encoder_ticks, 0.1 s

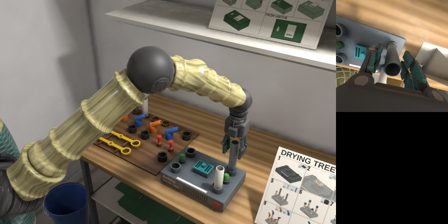R joints 146 32 -8 86 -27 -54 -10, 749 -600 183, 1 -2 -100, 0 -100 2, 52. Torso joints 595. Camera -210 -933 988, 70 47 -54, 56 -83 0
3707,2416,1958,3032,1738,1428,1934,52,595

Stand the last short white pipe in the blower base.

3710,2416,1957,3032,1738,1426,1933,52,595
